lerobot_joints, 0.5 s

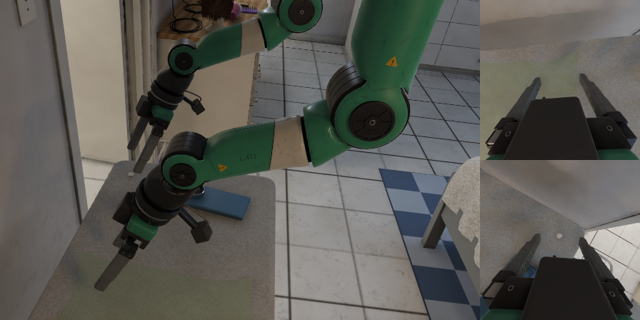R joints -12 8 62 7 -46 -16, 373 -98 931, 38 18 -91, 41 -91 0, 80. L joints 0 -6 76 0 -41 0, 330 200 928, 48 0 -88, 0 -100 0, 80. Torso joints 563. Base. Camera 138 672 1471, 1 -83 -56, -99 -7 9
{"right_j1.pos": -11.9, "right_j2.pos": 8.2, "right_j3.pos": 61.7, "right_j4.pos": 7.4, "right_j5.pos": -45.7, "right_j6.pos": -16.2, "right_grip.pos": 100, "left_j1.pos": 0.0, "left_j2.pos": -5.7, "left_j3.pos": 75.6, "left_j4.pos": -0.1, "left_j5.pos": -41.3, "left_j6.pos": 0.1, "left_grip.pos": 100, "t1.pos": 562.6, "forward.pos": 0.0, "left.pos": 0.0, "turn_left.pos": 0.0}

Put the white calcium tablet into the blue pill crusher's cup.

{"right_j1.pos": -12.3, "right_j2.pos": 10.1, "right_j3.pos": 57.6, "right_j4.pos": 7.4, "right_j5.pos": -43.3, "right_j6.pos": -16.0, "right_grip.pos": 50, "left_j1.pos": 0.0, "left_j2.pos": -6.0, "left_j3.pos": 77.1, "left_j4.pos": 0.0, "left_j5.pos": -42.4, "left_j6.pos": 0.0, "left_grip.pos": 100, "t1.pos": 554.3, "forward.pos": -0.1, "left.pos": -0.2, "turn_left.pos": 0.0}
